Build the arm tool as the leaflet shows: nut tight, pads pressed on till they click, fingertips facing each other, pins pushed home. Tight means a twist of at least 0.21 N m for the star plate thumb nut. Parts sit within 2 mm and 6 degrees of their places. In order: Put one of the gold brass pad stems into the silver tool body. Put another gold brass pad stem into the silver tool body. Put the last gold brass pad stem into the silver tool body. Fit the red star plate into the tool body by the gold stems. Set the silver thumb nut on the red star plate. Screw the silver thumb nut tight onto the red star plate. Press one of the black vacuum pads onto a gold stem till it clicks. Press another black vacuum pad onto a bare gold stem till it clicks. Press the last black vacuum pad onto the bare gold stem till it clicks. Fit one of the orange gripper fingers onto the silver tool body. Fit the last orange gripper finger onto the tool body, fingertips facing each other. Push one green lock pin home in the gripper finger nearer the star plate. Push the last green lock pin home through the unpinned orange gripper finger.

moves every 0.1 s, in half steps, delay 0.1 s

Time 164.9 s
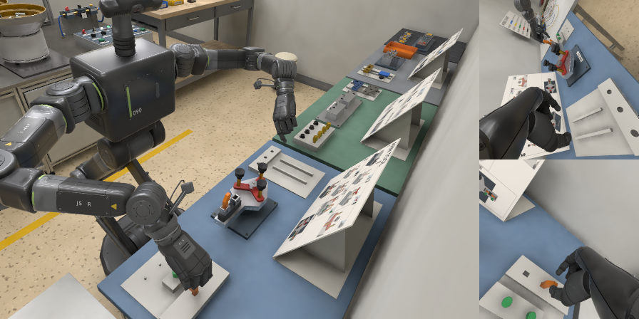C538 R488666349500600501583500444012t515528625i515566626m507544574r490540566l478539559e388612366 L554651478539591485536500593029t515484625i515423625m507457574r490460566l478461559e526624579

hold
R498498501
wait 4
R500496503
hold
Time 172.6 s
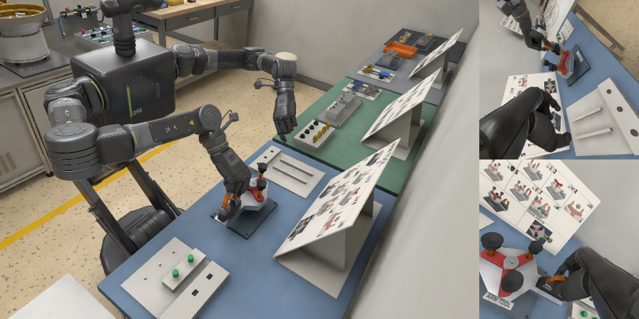C538 R510654408501600498579498438000t515537624i516557625m507545562r490543556l478541551e426599376 L554651478539591485536500593029t515484625i515423625m507457574r490460566l478461559e526624579

hold
Rt501505498i501494498
R497498500t499500500i500500501
Rt500499500i500501500
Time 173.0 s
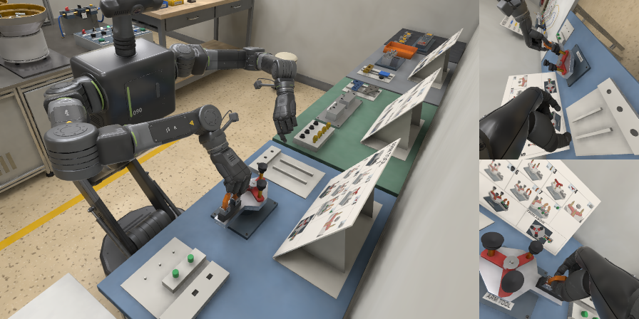C538 R510654408501600498579498438000t515536624i516557625m507545562r490543556l478541551e426599376 L554651478539591485536500593029t515484625i515423625m507457574r490460566l478461559e526624579

R497496500t500499500i500502500
R496488498t501498500i500502499
R496476498t500501500i500499500
R492464493497494500500t500496500i499504500m500500501
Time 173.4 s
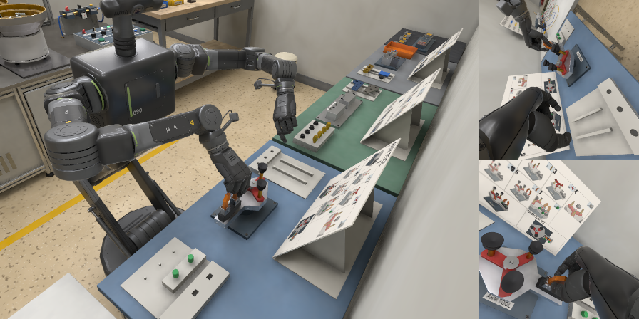C538 R510653408501600498579498438003t515534624i516559626m507545562r490543556l478541551e426599376 L554651478539591485536500593029t515484625i515423625m507457574r490460566l478461559e526624579

R485458484494488499500t500492500i499508500m500500502r500499502l501498503
R471466467492476499500m500499507r500498506l501498505
R460478450489462499500m500499504r500499504l500499504e422498470
R447488435484450500500m499499507l500500502e397508465
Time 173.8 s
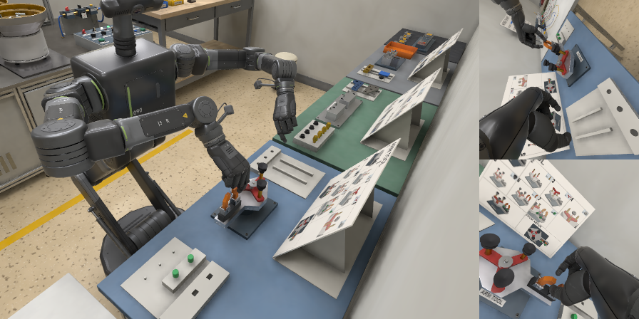C538 R508646404502600494584495446012t515528625i516566626m507545565r490541559l479540554e420596374 L554651478539591485536500593029t515484625i515423625m507457574r490460566l478461559e526624579

R441496427482444499500r500498503l500500502e387518468
R439510428480442498500m500500505r500498504e385530475
R442520431480442498500e393530486
R445534432482442499500m500500502r500500502l501500502
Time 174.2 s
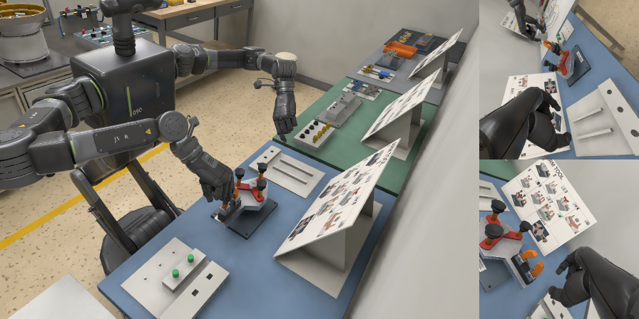C538 R497645390507598483598490483014t515526624i516567626m506543572r490539563l478539557e398600368 L554650478539591485536500593029t515484625i515423625m507457574r490460566l478461559e526623579

R447538435480444498500
R447548437479444499500r500501501
R448548439479444499500r500501501l500500501
R451548439482444499500
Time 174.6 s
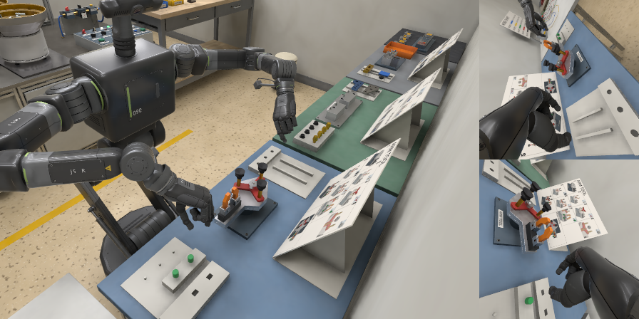C538 R486654375516595474596490524014t515526625i516567626m506543574r490540565l479539559e379607367 L554651478539591485536500593029t515484625i515423625m507457574r490460566l478461559e526624579

R451548439482444499500
R457550447482448499500
R466550458483452498500
R477542472486462498500
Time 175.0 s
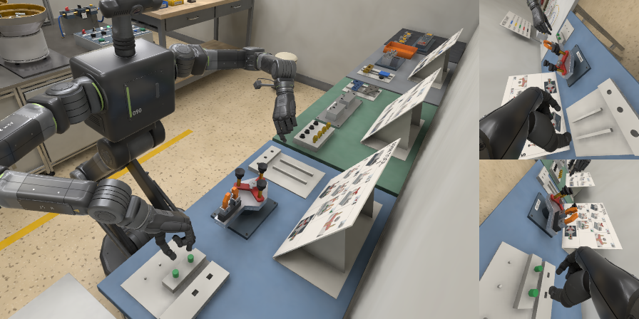C538 R477664363528591470580495560014t515526625i516567626m506543574r490540566l478539559e369613368 L554651478539591485536500593029t515484625i515423625m507457574r490460566l478461559e526624579

R486530486490474500500
R493516495496486501500
hold
hold
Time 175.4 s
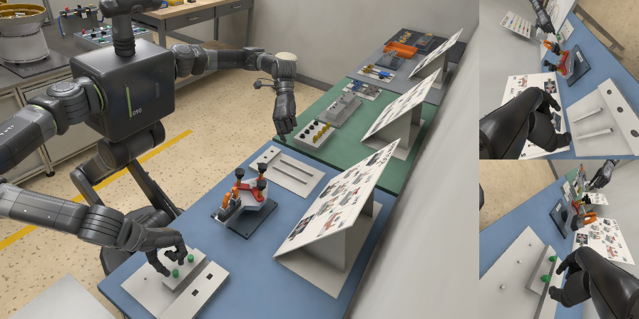C538 R474671359534589471566499575014t515526625i516567626m506543574r490540566l478539559e369616368 L554651478539591485536500593029t515484625i515423625m507457574r490460566l478461559e526624579

hold
hold
R500498503
hold
R501498502
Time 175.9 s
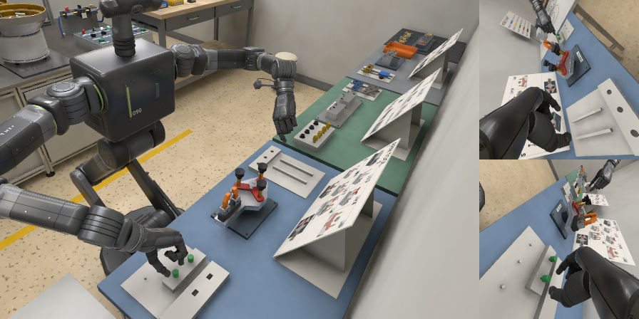C538 R474671359534589471566499575014t515526625i516567626m506543574r490540566l478539559e369616368 L554651478539591485536500593029t515484625i515423625m507457574r490460566l478461559e526624579

hold
hold
hold
R498506501
R498514501
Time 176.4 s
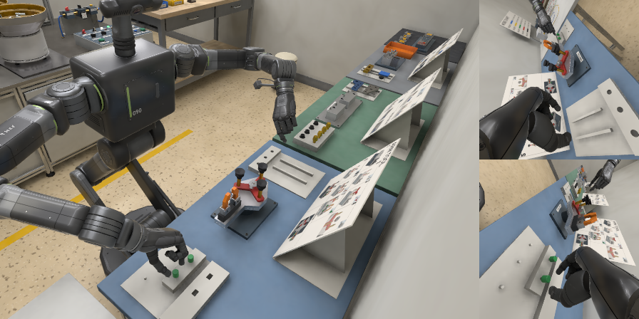C538 R474671359534589471566499575014t515526625i516567626m506543574r490540566l478539559e369616368 L554651478539591485536500593029t515484625i515423625m507457574r490460566l478461559e526624579

R498522501
R498524501t500503500i500497500
R498518501t500505500i500495500
R498512501t500505500i500495500
